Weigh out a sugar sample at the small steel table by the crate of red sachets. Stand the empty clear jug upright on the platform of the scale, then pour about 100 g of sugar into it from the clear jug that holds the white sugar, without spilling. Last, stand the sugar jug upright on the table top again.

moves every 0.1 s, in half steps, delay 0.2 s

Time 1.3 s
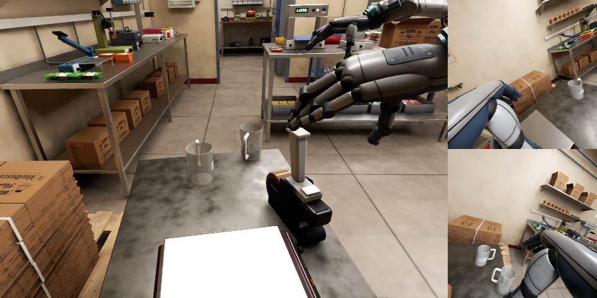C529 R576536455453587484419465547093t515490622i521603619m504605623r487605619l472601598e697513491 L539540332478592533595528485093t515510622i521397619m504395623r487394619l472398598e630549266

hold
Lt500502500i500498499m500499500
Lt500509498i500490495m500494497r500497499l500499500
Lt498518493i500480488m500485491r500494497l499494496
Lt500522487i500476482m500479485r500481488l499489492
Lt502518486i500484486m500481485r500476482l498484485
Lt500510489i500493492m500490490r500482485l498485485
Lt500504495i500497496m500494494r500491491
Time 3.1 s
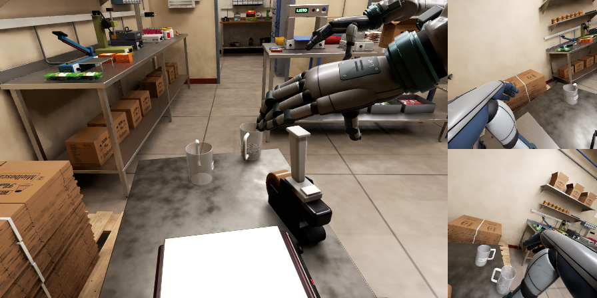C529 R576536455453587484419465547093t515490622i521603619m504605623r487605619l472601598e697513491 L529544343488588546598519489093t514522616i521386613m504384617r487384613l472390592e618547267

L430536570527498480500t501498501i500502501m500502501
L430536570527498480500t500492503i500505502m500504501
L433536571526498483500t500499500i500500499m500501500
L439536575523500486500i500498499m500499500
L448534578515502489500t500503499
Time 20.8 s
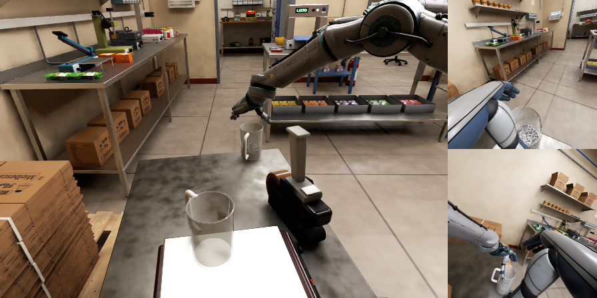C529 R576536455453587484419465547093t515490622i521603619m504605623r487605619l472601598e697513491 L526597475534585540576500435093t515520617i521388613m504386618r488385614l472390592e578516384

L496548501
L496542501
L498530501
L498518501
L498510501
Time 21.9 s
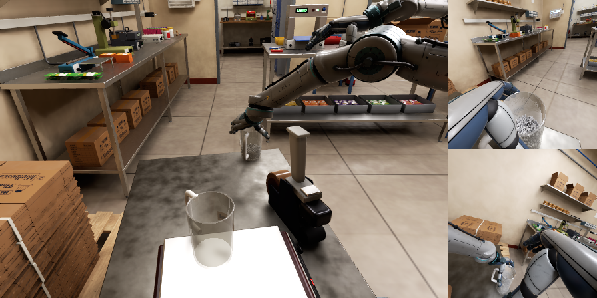C529 R576536455453587484419465547093t515490622i521603619m504605623r487605619l472601598e697513491 L525609475534585540576500436093t515519617i521388614m504387618r488386615l472391593e576526384

Li500504503m500505503r500505503l500504503
Lt500498501m500505502r500505502l500504503
Lt500498501i500504502m500505501r500506502l500504503
Lt500497502i500501500m500505501r500505501
Lt500496503m500505501r500506500
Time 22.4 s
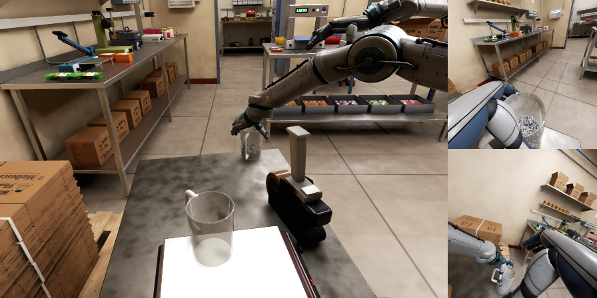C529 R576536455453587484419465547093t515490622i521603619m504605623r487605619l472601598e697513491 L525609475534585540577500436093t515514620i521393618m504395622r488395619l472399598e576526384

Lt500496502m500506501l500501501
Lt500495501m500504500r500504500l500501501
Lt500495500m500503500r500505500
Lm500503500r500505500l500503502
Lt500496500m500504500r500504500l500503502
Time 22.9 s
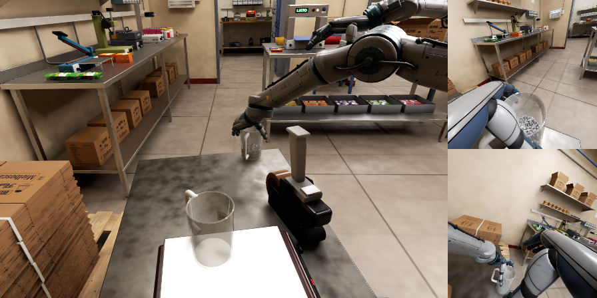C529 R576536455453587484419465547093t515490622i521603619m504605623r487605619l472601598e697513491 L525610475534585540576500436093t515507622i521394617m504402623r488403620l472401600e576526384

Lt500496500r500504500l500504502
Lt500496500m500498500r500505500l500504502
Lt500496500l500504502
Lt500496500r500504500l500504502
Lt500492501i500503501m500503500r500493500l500497499
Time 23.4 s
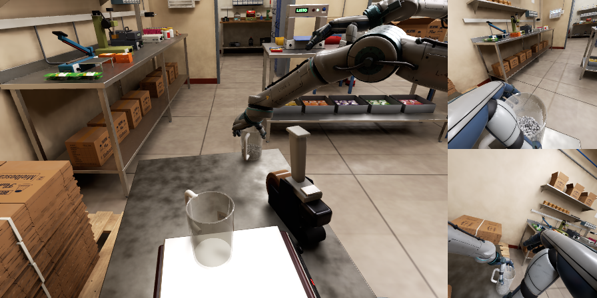C529 R576536455453587484419465547093t515490622i521603619m504605623r487605619l472601598e697513491 L525610475534585540576500436089t515502622i521393617m504402623r488409619l472407603e576526384

Lt501474500i500512503m500509500
Lt502458495i499520504m500513500
Lt502457493i499520504m500515500r500500501
Lt502457492m500516500r500506501
Li500519504r500505501
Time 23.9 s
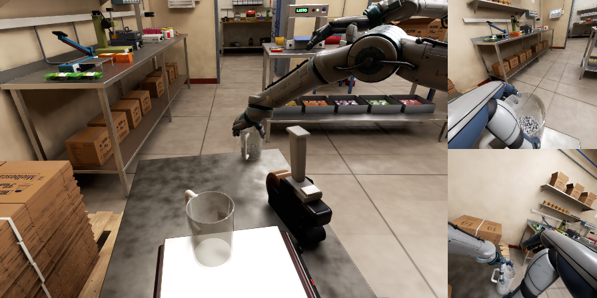C529 R576536455453587484419465547093t515490622i521603619m504605623r487605619l472601598e697513491 L525610475534585540576500436081t515497623i521398618m504403623r488403620l472404601e576526384

Lm501516499
Lr500502500
R499506498 L500496500e505494503
R501514496501498497500 L496490495
R503528491500494494500 L494480489501498502500
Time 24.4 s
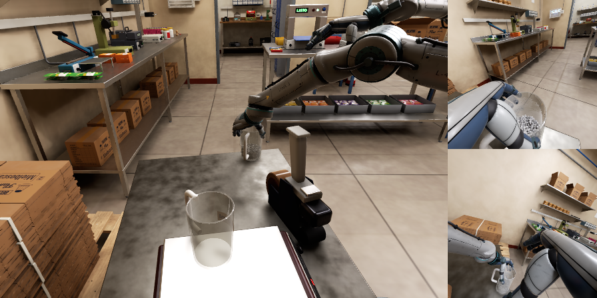C529 R576537455453587484419465547093t515490622i521603619m504605623r487605619l472601598e697513491 L525609475535585540576500436081t515497623i521398619m504404623r488407620l472404601e576526385

R503546484501492491500 L490466482
R505562477503490489500 L486452471501502502500
R508576466499488485500 L482442460497504503500
R508584455495488485500 L478436448494504502500
R510582448492492484500 L477434438491508503500
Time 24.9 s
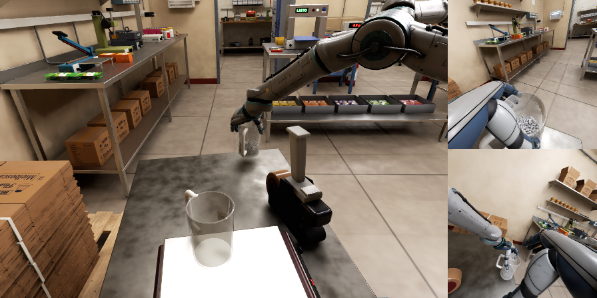C529 R577551450463591481413472540093t515490622i521603619m504605623r487605619l472602598e694515491 L522600469533586540576501435081t515497623i521398619m504404623r488407620l472404601e575516380

R513580439488494483500 L476432428489512506500
R513574430484496484500 L476436422487514506500
R513570426480498484500e450516502 L475436418485514507500e515450474
R513570424480500484500e446522501 L474436416484514508500
R513572426480500484500 L474436416482516508500
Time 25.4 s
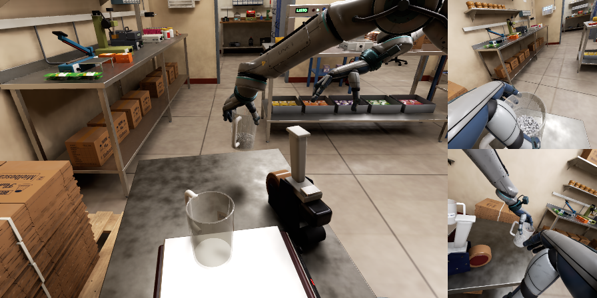C529 R581572432478592468408491538093t515490622i521603619m504605623r487605619l472602598e683517492 L516583449532590528569498428081t515497623i521398619m504404623r488407620l472404601e578501371

R513572430480500485500 L473440412482516510500
R509574440481500487500 L472446408482516510500
R507572451484500489500 L473454408482514510500
R506570462486500490500 L473458406482514515500
R506558475489500493500 L472464404482516516500
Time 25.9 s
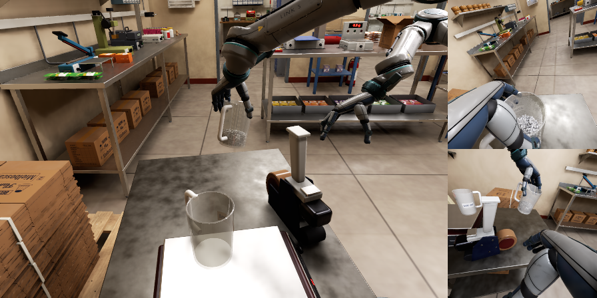C529 R584592414490587452408510537093t515490622i521603619m504605623r487605619l472602598e669525491 L509568425526596510559492420081t515497623i521398619m504404623r488407620l472404601e580492362

R505544484492500494500e488534502 L472468402480514517500i499518503
R503530491 L473472401480514515500
R501518496497500499500 L473472399480514517500e511482475
L473472401482514516500e511482475
L474472403482514516500e509484472
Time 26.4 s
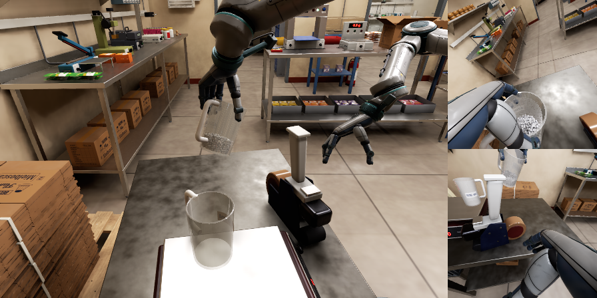C529 R585602410494584447408517536093t515490622i521603619m504605623r487605619l472602598e664532490 L501560398511599491550487414081t515497623i521398619m504404623r488407620l472404601e583486353

L473472401482514516500e509486470
L473472399482514516500
R500500500 L473472401480512517500
L475478407481512519500
L477486413480510522500
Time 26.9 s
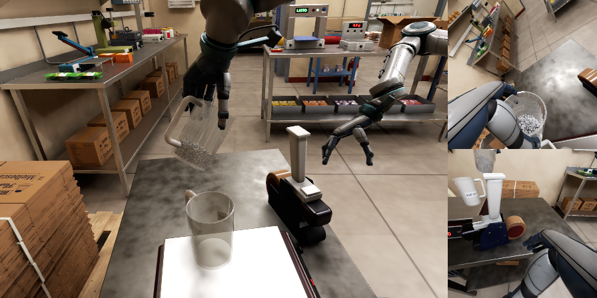C529 R585602410494584446408517536093t515490622i521603619m504605623r487605619l472602598e664533490 L494554371494597476541480411081t515497623i521398619m504404623r488407620l472404601e585482345

L482496422480508522500
L485508429479506524500
L486520439478504528500
L490530451479502530500
L492534458479500530500
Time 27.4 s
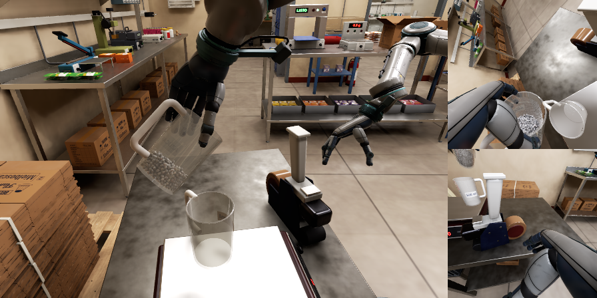C529 R585603410494584446408517536093t515490622i521603619m504605623r487605619l472602598e664533490 L488554349472587460540472413081t516497623i521398619m504403623r488407620l472404601e589479340

L492536458479500530500
L494532464482500527500
L496528468482500523500
L496520476487500517500
L497514486492500513500
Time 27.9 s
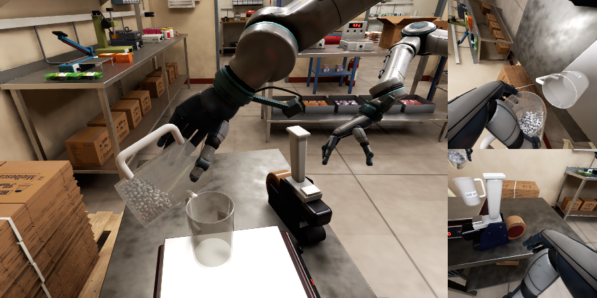C529 R585603410494584447408517536093t515490622i521603619m504605623r487605619l472602598e664533490 L485563338453569446548468418081t516497623i521398619m505403623r488407620l472404601e591477341

L498508494496500508500
L499502498497500503500t500458491i500516503m499517500r501502500
hold
hold
Lr501500500
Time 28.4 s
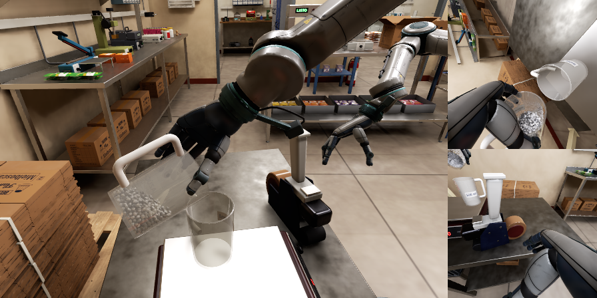C529 R585603410494584447408517536093t515490622i521603619m504605623r487605619l472602598e664533490 L484565336449564443550468419081t516496623i521398618m504403623r488407620l472404601e591478341

hold
hold
Lr500503500
hold
hold
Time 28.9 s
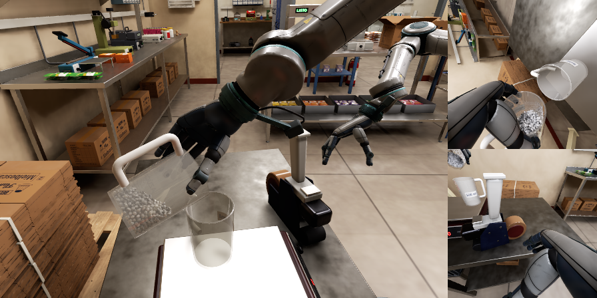C529 R585603410494584447408517536093t515490622i521603619m504605623r487605619l472602598e664533490 L484565336449564443550468419081t515496623i521398618m504403623r488406620l472404601e591478341

L502500499r500498500
hold
hold
Lr500503500
Lr500505500
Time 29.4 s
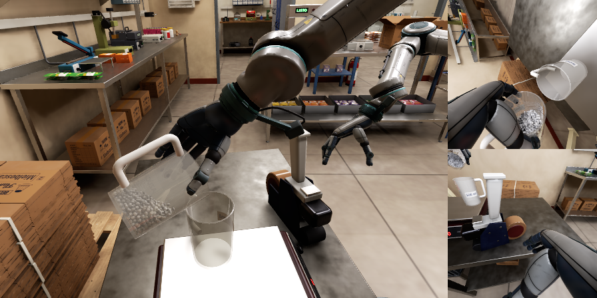C529 R585603410494584447408517536093t515490622i521603619m504605623r487605619l472602598e664533490 L484565336449564443550468419081t515496623i521398618m504403623r488405620l472404601e591478341

Lr500503500
Lr500496500
hold
L501498502499500503500r500499500
L503500503496500506500r500505501
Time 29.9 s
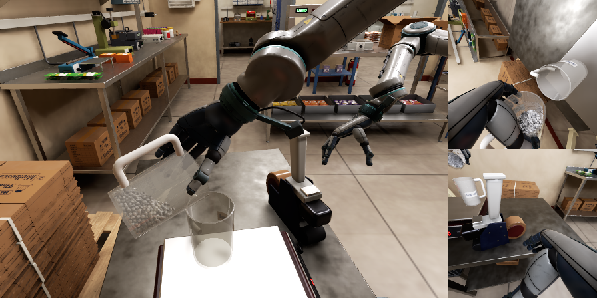C529 R585603410494584447408517536093t515490622i521603619m504605623r487605619l472602598e664533490 L484565336449564443550468419081t515496623i521398618m504403623r488404620l472404601e591478341

L506502506493500511500
L509504509489500516500
L512506511484502522500
L513508513483502525500
L513508515483500525500e505506547
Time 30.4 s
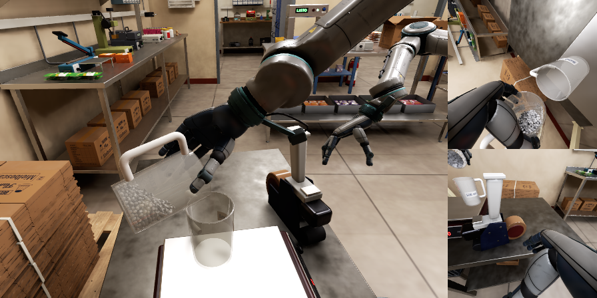C529 R585603410494584447408517536093t515490622i521603619m504605623r487605619l472602598e664533490 L486566337442553438553467422081t515496623i521398618m504403623r488406620l472404601e592477347

L513508513483500525500e504510549
L512506511485500520500
L508504510488500515500
L504502505493500511500
L503502501
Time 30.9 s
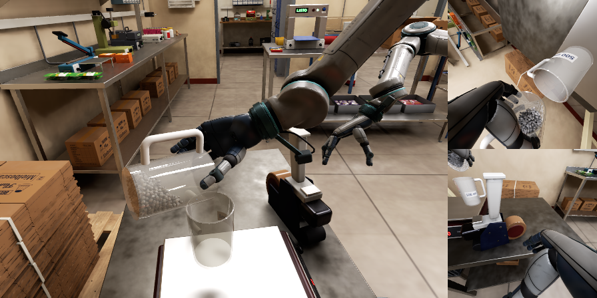C529 R585603410494584447408517536093t515490622i521603619m504605623r487605619l472602598e664533490 L488567340434532432559467426081t515496623i521398618m504403623r488407620l472404601e593480359

hold
hold
hold
hold
hold
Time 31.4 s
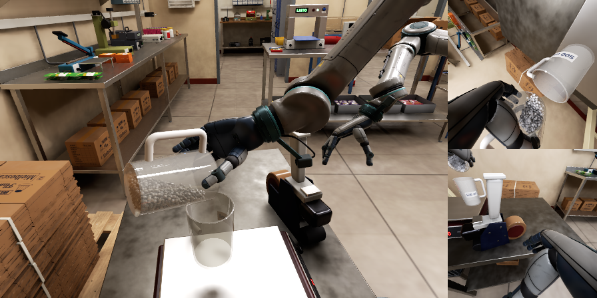C529 R585603410494584447408517536093t515490622i521603619m504605623r487605619l472602598e664533490 L488567340433530432560468427081t515496623i521398618m504403623r488407620l472404601e593480360

hold
L505498503494500508500
L506496504490500514500
L503498503494500506500
L498498501501500496500
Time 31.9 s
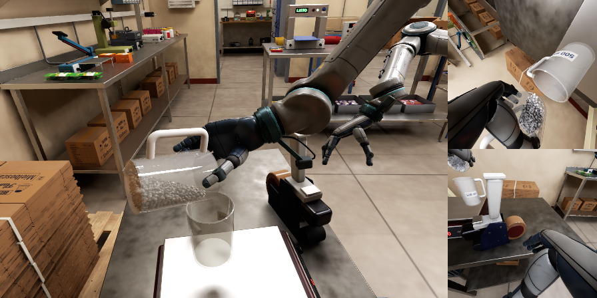C529 R585603410494584447408517536093t515490622i521603619m504605623r487605619l472602598e664533490 L489567340432525431562468428081t515496623i521398618m504403623r488407620l472404601e593481363

L497498497504500494500
hold
hold
hold
hold
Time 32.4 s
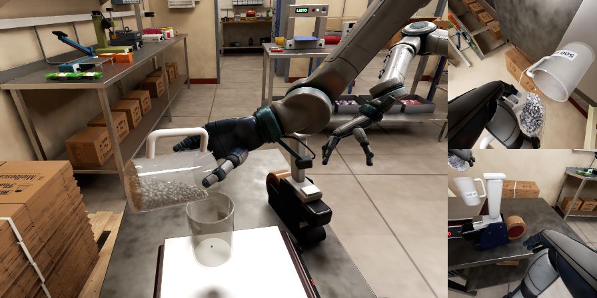C529 R585603410494584447408517536093t515490622i521603619m504605623r487605619l472602598e664533490 L489567340433527431561468427081t515496623i521398618m504403623r488407620l472404601e593481362

hold
hold
hold
L503498501499500503500
L505500503494500508500
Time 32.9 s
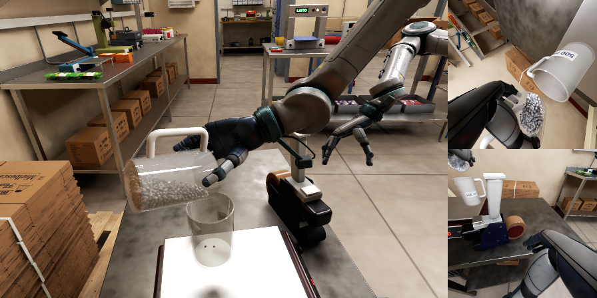C529 R585603410494584447408517536093t515490622i521603619m504605623r487605619l472602598e664533490 L489567340433527431561468427081t515496623i521398618m504403623r488407620l472404601e593481362

L508500504492500513500
L503500503496500506500
L498498501501500497500
L497498497503500495500
hold
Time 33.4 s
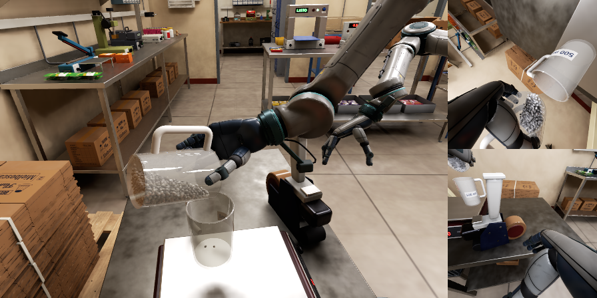C529 R585603410494584446408517536093t515490622i521603619m504605623r487605619l472602598e664533490 L489567340432523431562468428081t515496623i521398618m504403623r488407620l472404601e594482365

hold
hold
L504500505497500509500
L506500506492500515500
L504500505496500506500i500515503m499519499
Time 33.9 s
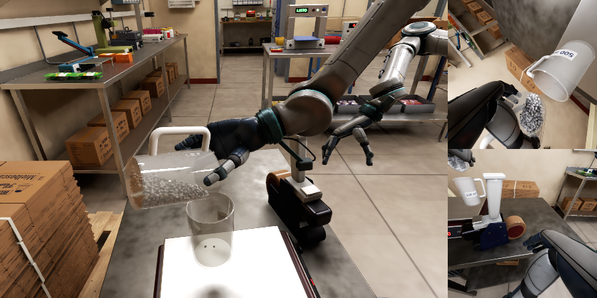C529 R585603410494584447408517536093t515490622i521603619m504605623r487605619l472602598e664533490 L489567340431522431562469428081t515496623i521398618m504403623r488407620l472404601e593482365

L500498500503500497500
L499498496
L499498496501500497500
hold
hold
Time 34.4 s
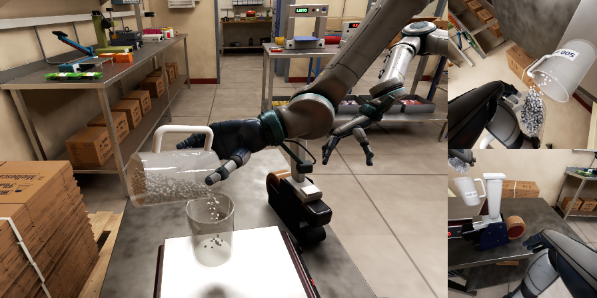C529 R585603410494584447408517536093t515490622i521603619m504605623r487605619l472602598e664533490 L489567340431522431562469428081t515496623i521398618m504403623r488407620l472404601e593483366

hold
hold
hold
L503500503494500508500
L506500506490502514500
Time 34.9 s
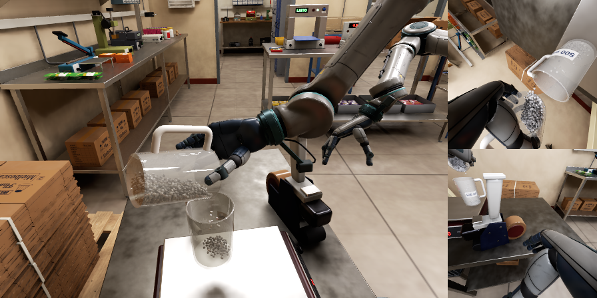C529 R585603410494584447408517536093t515490622i521603619m504605623r487605619l472602598e664533490 L489567340431522431562469428081t515496623i521398618m504403623r488407620l472404601e594482366

L503500503496502506500
L499498498503500495500
hold
hold
hold
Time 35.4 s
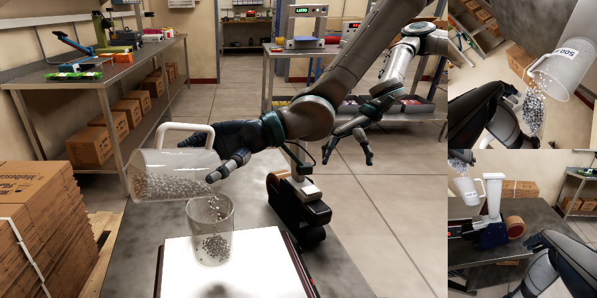C529 R585603410494584447408517536093t515490622i521603619m504605623r487605619l472602598e664533490 L490567341430518431563469429081t515496623i521398618m504403623r487407620l472404601e594483368

L501500502500500500500
L500500500
hold
hold
hold
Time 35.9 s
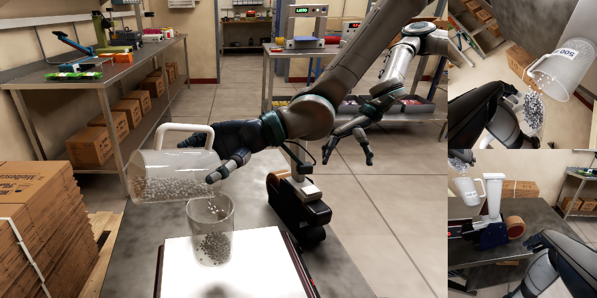C529 R585603410494584447408517536093t515490622i521603619m504605623r487605619l472602598e664533490 L490567341430519431563469429081t515496623i521398618m504403623r487407620l472404601e594483368

hold
hold
hold
Lt500459491m500519500r501502500
hold
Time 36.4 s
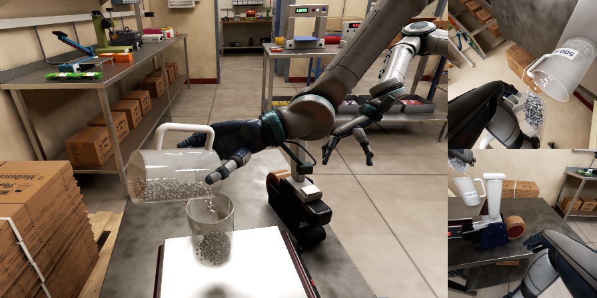C529 R585603410494584447408517536093t515490622i521603619m504605623r487605619l472602598e664533490 L490567341431519431563469429081t515496623i521398618m504403623r487407620l472404601e594483368

hold
hold
hold
hold
hold
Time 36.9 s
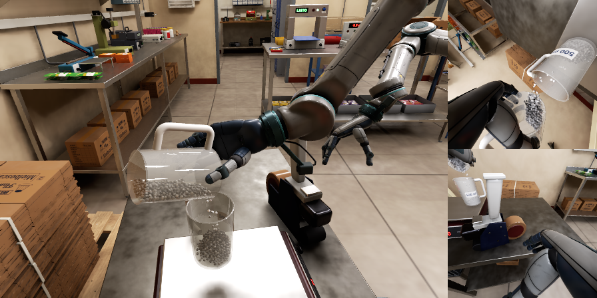C529 R585603410494584447408517536093t515490622i521603619m504605623r487605619l472602598e664533490 L490567341430519431563469429081t514496623i521398618m504403623r488406620l472404601e594483368

L503500501497500503500
L503500503496500506500
L500500500502498499500
L495500497508498491500
L494498496506500492500
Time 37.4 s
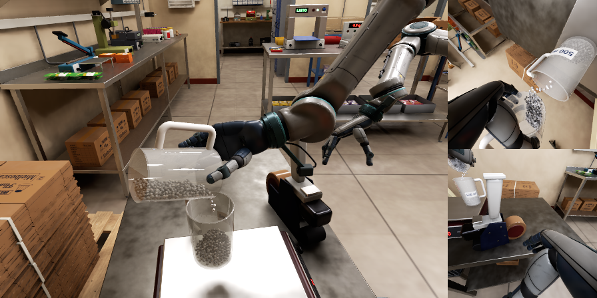C529 R585603410494584446408517536093t515490622i521603619m504605623r487605619l472602598e664533490 L490567341431517430563469429081t514496623i521398618m504403623r488406620l472404601e594484369

hold
L500498500
hold
hold
Lt502459491i499514503r500503500
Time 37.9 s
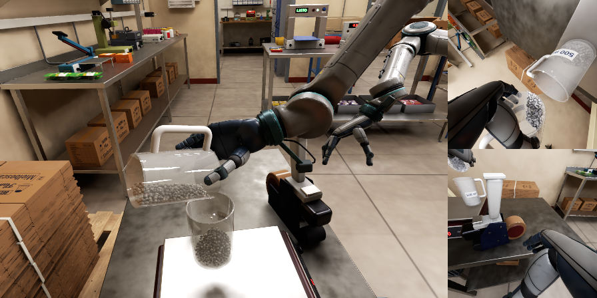C529 R585603410494584446408517536093t515490622i521603619m504605623r487605619l472602598e664533490 L489567340431522431562468428081t514496623i521398618m504403623r488406620l472404601e593483366

hold
hold
L506498504494500508500r501500500e500506513
L508498506492500513500
L503500503497500505500
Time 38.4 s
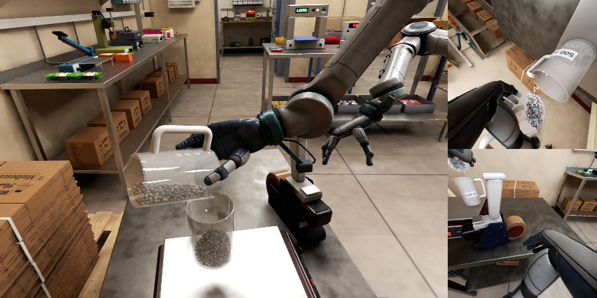C529 R585603410494584447408517536093t515490622i521603619m504605623r487605619l472602598e664533490 L489567341431519430563469429081t515496623i521397618m504403623r488406620l472404601e593483367

L497500497504500492500r500502500
L496498495506500492500
L499498496
Li500514503r500499500
hold
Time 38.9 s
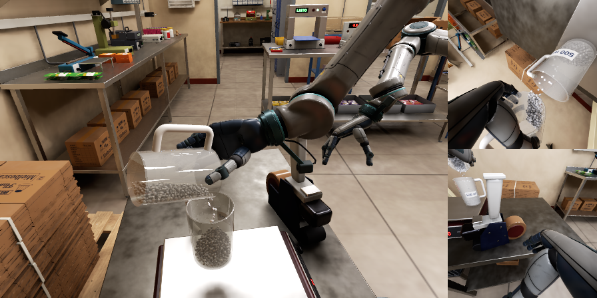C529 R585603410494584447408517536093t515490622i521603619m504605623r487605619l472602598e664533490 L489567340431521431562469428081t515496623i521397618m504403623r487406620l472404601e593482366

hold
Lt502460492r500503501
hold
L499500498501500497500
L494500496507500489500
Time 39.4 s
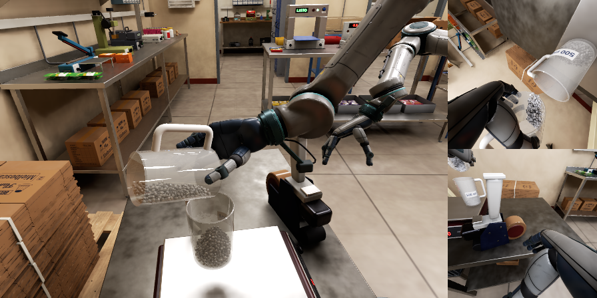C529 R585603410494584447408517536093t515490622i521603619m504605623r487605619l472602598e664533490 L489567341431521431562469428081t515496623i521397618m504403623r487406620l472404601e593482366

L491500492511500484500
L494500494507500489500
L499500498503500495500
hold
hold
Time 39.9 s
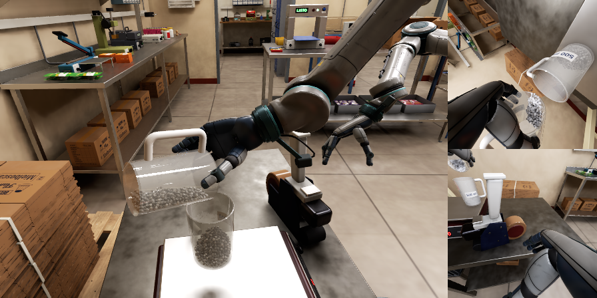C529 R585603410494584447408517536093t515490622i521603619m504605623r487605619l472602598e664533490 L488567339433531432559467427081t515496623i521397618m504403623r487406620l472404601e593480360

hold
hold
hold
L506498504491500516500
L509498508485500526500
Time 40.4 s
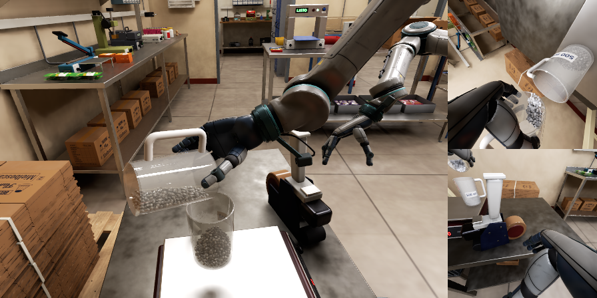C529 R585603410494584447408517536093t515490622i521603619m504605623r487605619l472602598e664533490 L488567340433531432559467427081t515496623i521397618m504403623r487406620l472404601e593480360

L506500506492500513500
L497498499501500497500
L496500493504500494500
L499500496
hold
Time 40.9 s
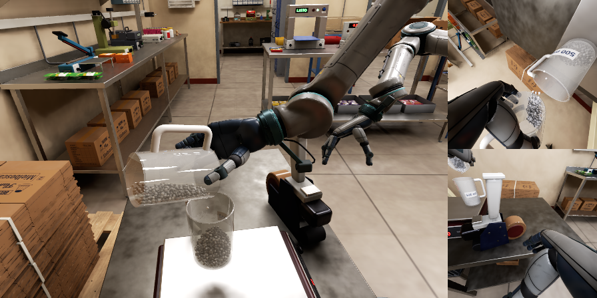C529 R585603410494584447408517536093t515490622i521603619m504605623r487605619l472602598e664533490 L489567340431523431562469428081t515496623i521397618m504403623r487406620l472404601e593482364

hold
hold
hold
hold
hold
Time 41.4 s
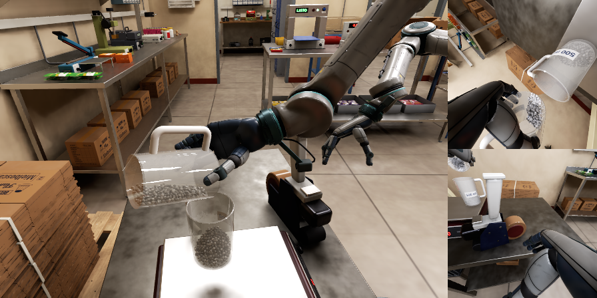C529 R585603410494584447408517536093t515490622i521603619m504605623r487605619l472602598e664533490 L489567340431523431562469428081t515496623i521397618m504403623r487406620l472404601e593482364

hold
hold
L507500502492500509500t500459491i501514503
L510500505486500515500
L505500503495500504500
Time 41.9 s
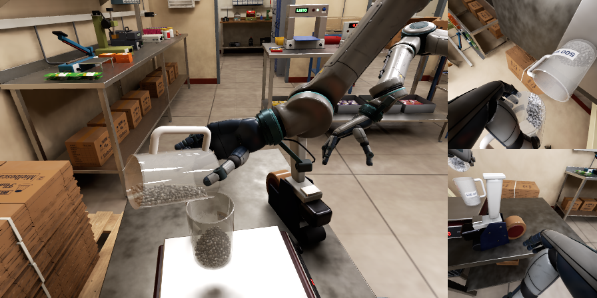C529 R585603410494584447408517536093t515490622i521603619m504605623r487605619l472602598e664533490 L489567340431520431563469429081t515496623i521397618m504403623r487406620l472404601e593483366

L497498497507498489500
L494498494509498489500
hold
hold
hold
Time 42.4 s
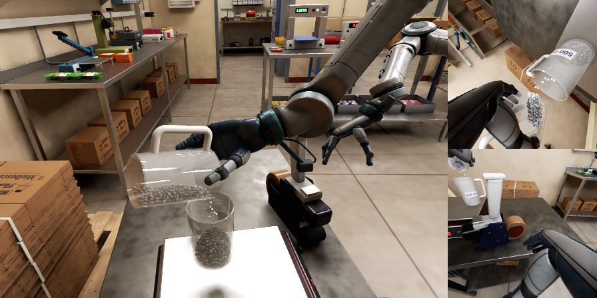C529 R585602410494584447408517536093t515490622i521603619m504605623r487605619l472602598e664533490 L489567340432523430562468429081t514496623i521397618m504403623r487406620l472404601e593482366

hold
hold
hold
L499498498t502459491
hold
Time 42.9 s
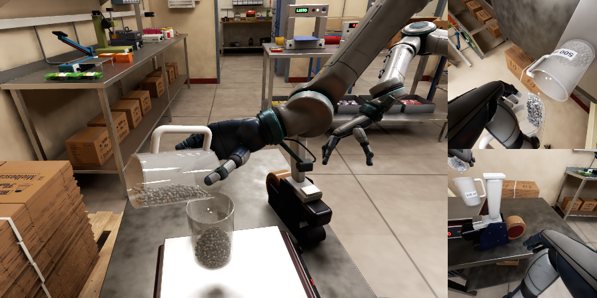C529 R585603410494584447408517536093t515490622i521603619m504605623r487605619l472602598e664533490 L489567340432523430562468429081t514496623i521397618m504403623r487406620l472404601e593482366

hold
hold
hold
hold
hold
